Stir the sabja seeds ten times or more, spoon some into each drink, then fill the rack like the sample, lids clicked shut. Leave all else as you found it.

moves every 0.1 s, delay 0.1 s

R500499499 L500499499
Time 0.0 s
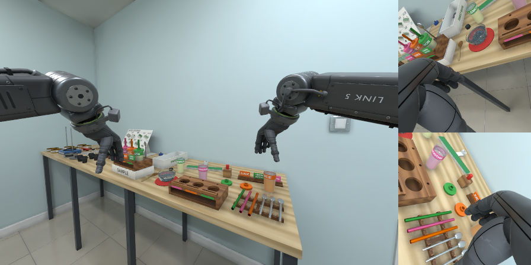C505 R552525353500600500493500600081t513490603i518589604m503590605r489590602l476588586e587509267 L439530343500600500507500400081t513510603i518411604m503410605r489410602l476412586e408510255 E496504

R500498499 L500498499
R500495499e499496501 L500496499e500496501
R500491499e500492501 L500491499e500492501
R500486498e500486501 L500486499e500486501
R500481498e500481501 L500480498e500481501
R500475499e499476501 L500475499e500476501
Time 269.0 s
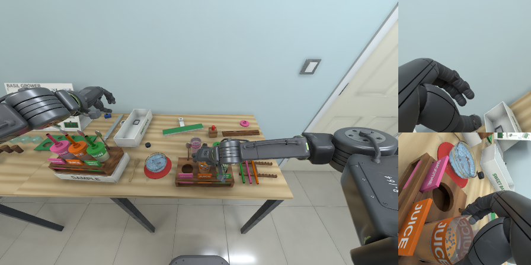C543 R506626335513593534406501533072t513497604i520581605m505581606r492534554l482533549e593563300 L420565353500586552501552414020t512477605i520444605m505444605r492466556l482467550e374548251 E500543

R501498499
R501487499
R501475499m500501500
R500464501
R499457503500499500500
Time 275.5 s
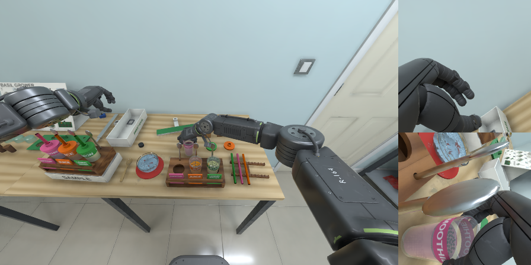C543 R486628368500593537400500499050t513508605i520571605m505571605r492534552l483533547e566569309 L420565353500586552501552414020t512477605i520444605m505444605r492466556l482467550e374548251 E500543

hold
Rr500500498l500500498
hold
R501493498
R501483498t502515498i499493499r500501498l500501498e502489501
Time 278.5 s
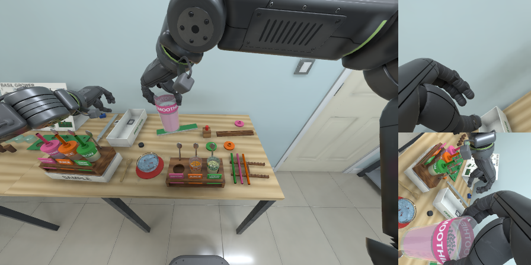C543 R478546322510592537403500526050t512508604i520571605m505571605r491536547l482535542e571510294 L420565353500586552501552414020t512477605i520444605m505444605r492466556l482467550e374548251 E500543

R495553493499506500500e490507508
R498556505499504500500
R500558512t502515499
R501557515
R501557516
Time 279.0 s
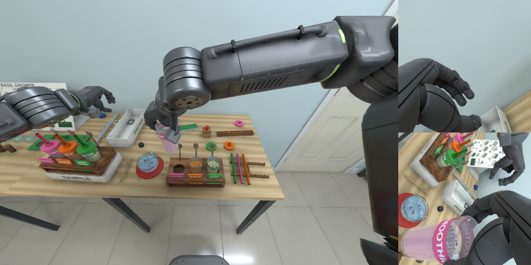C543 R477566322512593535405500532050t512508604i520571605m505571605r491536547l482535542e569513297 L420565353500586552501552414020t512477605i520444605m505444605r492466556l482467550e374548251 E500543

R501557516500501500500e493530518
R501557516e492530517
R502557516e492531516
R502557516501501500500e492533515
R502554515
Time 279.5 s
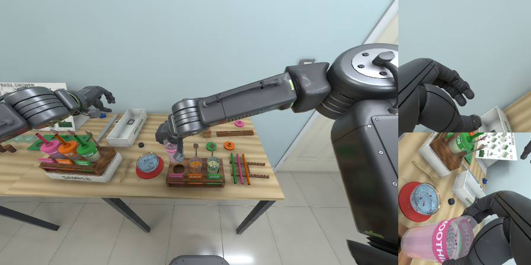C543 R477592330513593535406500533050t513508604i520571605m505571605r491536547l482535542e565527305 L420565353500586552501552414020t512477605i520444605m505444605r492466556l482467550e374548251 E500543

R501550514
R501538511
R501523505
hold
hold
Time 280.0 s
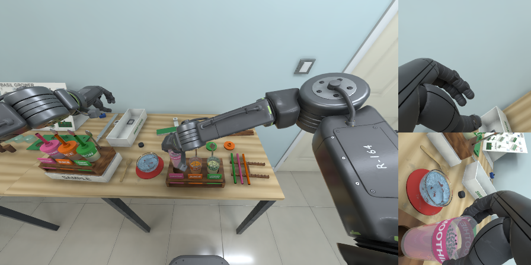C543 R477606334513593535406500534050t513508604i520571605m505571605r491536547l482535542e563537308 L420565353500586552501552414020t512477605i520444605m505444605r492466556l482467550e374548251 E500543

hold
hold
hold
Rt500515499
hold
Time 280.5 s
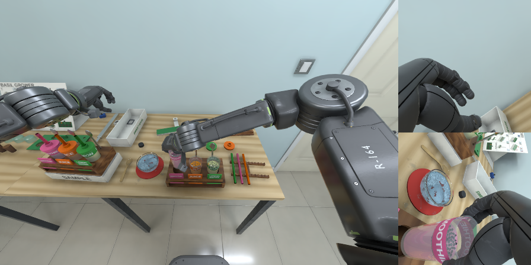C543 R477606334513593536406500534050t513508604i520571605m505571605r491536547l482535542e563537308 L420565353500586552501552414020t512477605i520444605m505444605r492466556l482467550e374548251 E500543

hold
hold
R501499499
R501504500499501501500
R500513500
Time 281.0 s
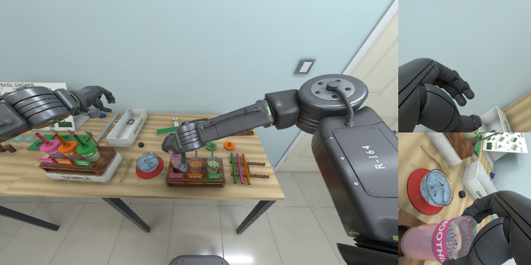C543 R477606334513593536406500534050t513508605i520571605m505571605r491536547l482535542e563537309 L420565353500586552501552414020t512477605i520444605m505444605r492466556l482467550e374548251 E500543

R500520500498501501500
R500523500498500500500
R500521500
R500518499
R501513499
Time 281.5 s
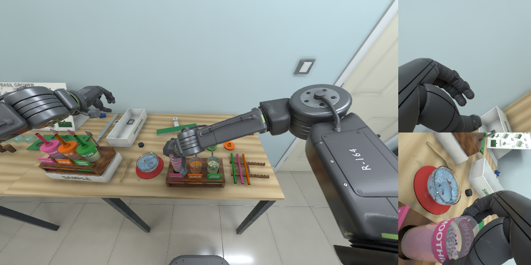C543 R477614335513594533406501534050t513508605i520571605m505571605r491536547l482535542e563543310 L420565353500586552501552414020t512477605i520444605m505444605r492466556l482467550e374548251 E500543

R501508499e498504501
hold
hold
hold
hold
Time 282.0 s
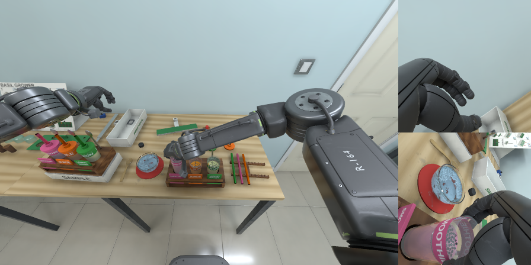C543 R476617335513594533406501534050t513508605i520571605m505571605r491536547l482535542e562545310 L420565353500586552501552414020t512477605i520444605m505444605r492466556l482467550e374548251 E500543

R501506498
R501513498
R501517498
R501517499
R501515499
